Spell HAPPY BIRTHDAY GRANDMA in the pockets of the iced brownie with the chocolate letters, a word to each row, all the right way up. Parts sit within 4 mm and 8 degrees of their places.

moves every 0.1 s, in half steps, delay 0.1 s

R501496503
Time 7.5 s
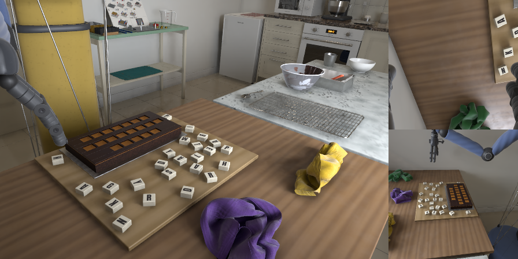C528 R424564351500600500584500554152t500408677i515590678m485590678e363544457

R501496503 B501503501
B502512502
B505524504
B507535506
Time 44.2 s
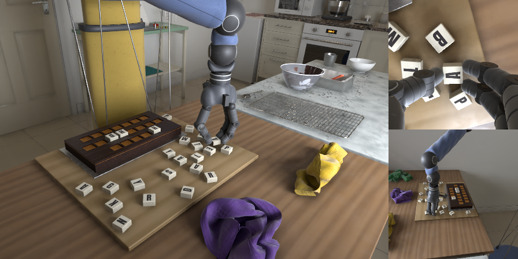C528 R520609450500600499589500545024t500476677i515521678m485522679e423481432

R406432498499406502500
R396456497499396502500
R398486498501396503500
R404502498501400503500e428468484
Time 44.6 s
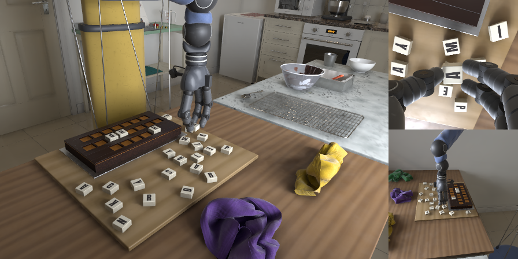C528 R501598449501600499543500590024t500476677i515521678m485522679e407468424

R406504498499404502500e431468487
R409502497499404502500e432468490
R408504499499406502500e433470492
R413502498499410502500
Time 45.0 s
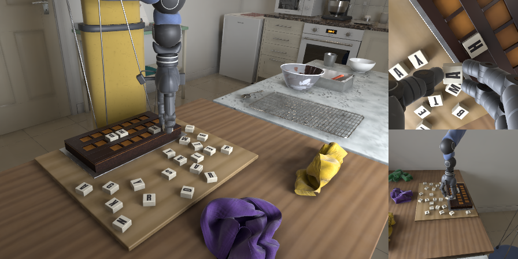C528 R481599448501600500473501596024t500476677i515521678m485522679e392460421

R431500500499430502500
R456498501499452502500
R479498502499476502500
hold
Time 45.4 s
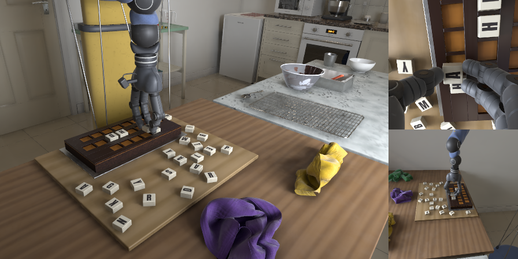C528 R468600447500600499433501574024t500476677i515521678m485522679e380456420

hold
hold
R495498503500498500500
R491500501500496500500
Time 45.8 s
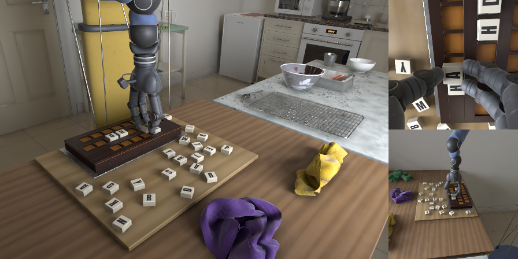C528 R468600447500600500433500574024t500476677i515521678m485522679e380455420

R493506502
R499512502
R501512503
R501510503
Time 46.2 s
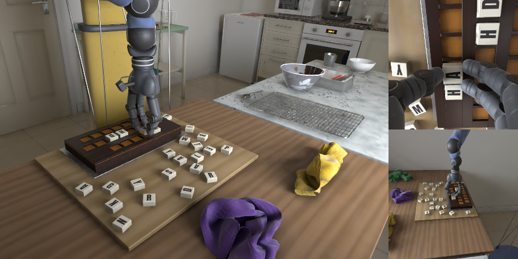C528 R467602447500600500432500573024t500476677i515521678m485522679e379456420

hold
R499500502t500505498i500497499m500495499
Rt500502500i500499500m500499500
Rt500499500i500501500m500501500
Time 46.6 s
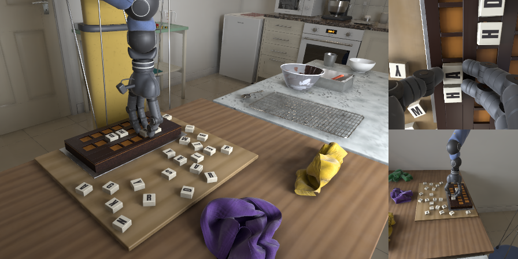C528 R467603447500600500432500573024t500476677i515521678m485522679e380457420

Rt500498500i500502500m500502500
Rt500497500i500504500m500504500
Rt500497500i500504500m500504500
Rm500504500
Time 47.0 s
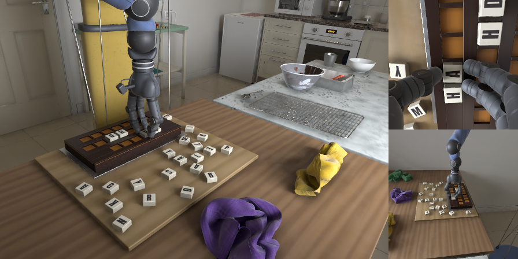C528 R467603447500600500432500573029t500473677i515524678m485524678e380458421

Rm500504500
hold
hold
hold
R504480516500498500500
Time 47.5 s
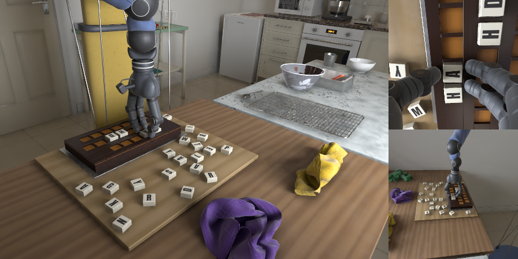C528 R467603447500600500432500573033t500471678i515526678m485528678e380458421

R508462534500496500500t500498500i500503500m500504501
R520458571500490500500t500498499m500502500e526486498
R528470607500484500500t500499499m500501500e554498500
R532484633499480502500m500499499e580514504
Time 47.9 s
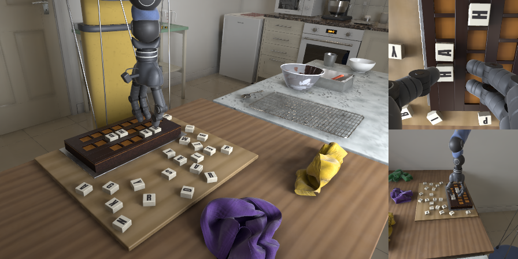C528 R469597457501600500428501569037t500470677i515528678m485530679e382455420

R536498641499480502500e592528507
R536520635500480500500e598542516
R530540620500482500500e590552519
R520550584500488500500e561554519
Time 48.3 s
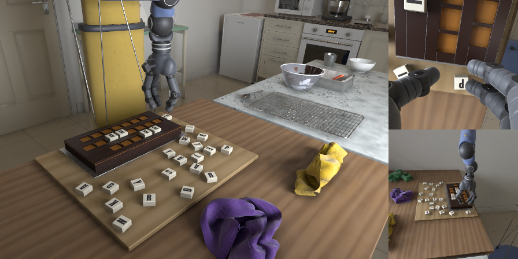C528 R476599485500600499419501558036t500470677i515529678m485529678e402460422

R511546547500494500500e531542514
R502528520
hold
hold
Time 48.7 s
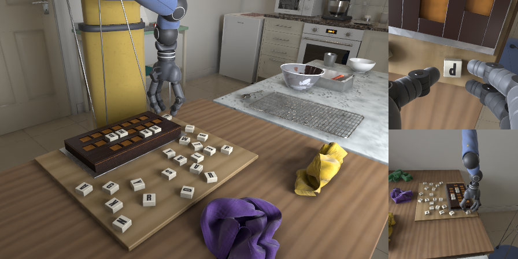C528 R478607494500600499416501555036t500470677i515529678m485529678e412469425

hold
R500510500
R500522500500498500500
R499526502
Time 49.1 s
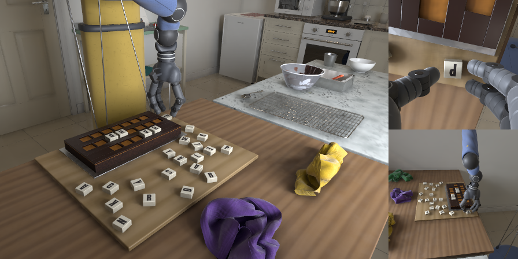C528 R478609493500600499416500554036t500470677i515529678m485529678e412471426

R501520503t500504500i500495500m500496500
Rt500505500i500494500
R499500502t500505500m500496500
Rt500505500i500494500m500496500
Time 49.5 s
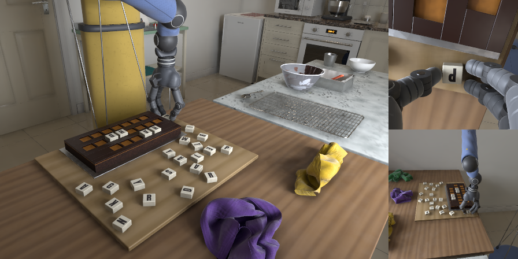C528 R478612493500600500416500554030t500474677i515526678m485526678e412472426

Rt500505500i500494500m500496500
Rt500505500m500496500
R502500501t500501500i500498499m500500501
Rt500503498i500496498m500498499
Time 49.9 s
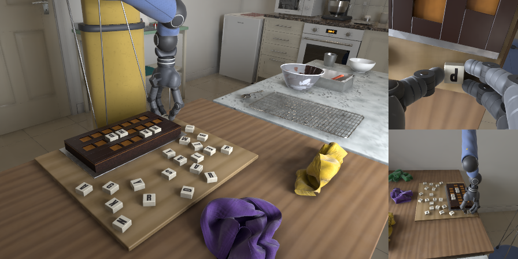C528 R478612494500600500416500554025t500477677i515525679m485524678e412472426

Rt500505498i500494498m500496499
R499496502i500495499m500495498
R500472500500502500500
R499446497500506500500
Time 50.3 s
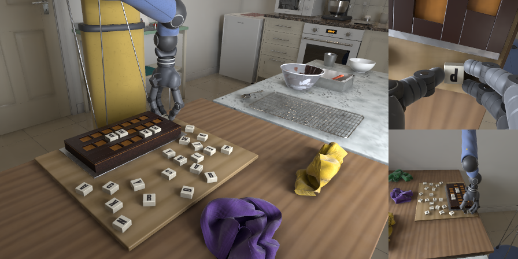C528 R478611493500600500416500554024t500477677i515523678m485524678e411472426

R490430478500522500500e465454483
R477434451500542500500e439450479
R465456416500570500500e404462479
R454482390500592500500e381480484
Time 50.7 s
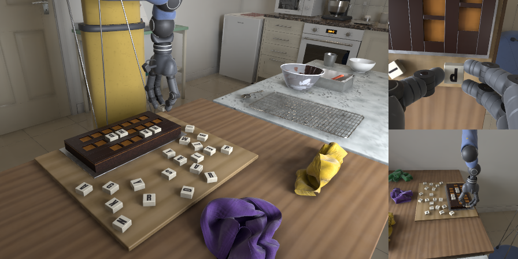C528 R475598486501600500430501571024t500477677i515523678m485523678e405464423

R449496373501606498500e373488492
R447500366501610498500
R447498366500612500500
R448500371500610500500e401498507
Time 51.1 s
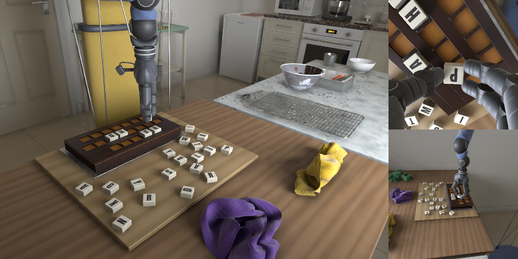C528 R463598455500600500510500600024t500477677i515523678m485523678e374460421

R456502386500598500500e420500509
R462506407498580499500e439502508
R475506440498552499500
R489502469498528499500
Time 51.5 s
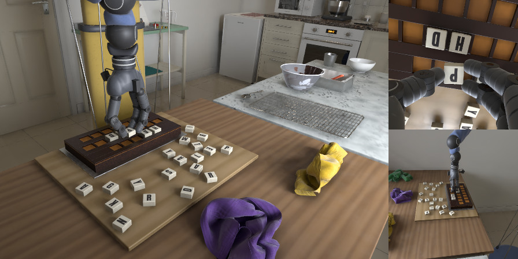C528 R455599436500600500561500579024t500477677i515523678m485523678e363460423

R497498491
hold
hold
hold
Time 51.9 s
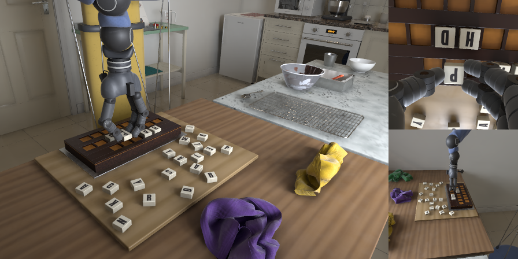C528 R455600433500600500567500574024t500477677i515523678m485523678e360460423

R503504505
R505512506500502500500
R503514505
R501510503
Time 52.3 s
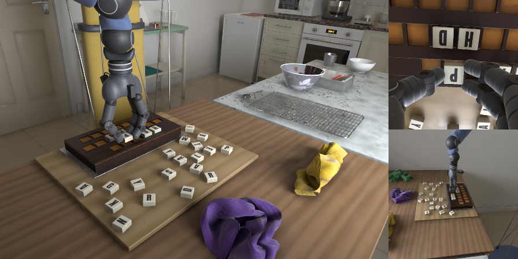C528 R455602433500600500567500574024t500477677i515523678m485523678e361461423

R499504502
Rt500504499i500497499m500497499
R501498504t500501500i500499500m500499500
R501498504t500499500i500501500m500501500
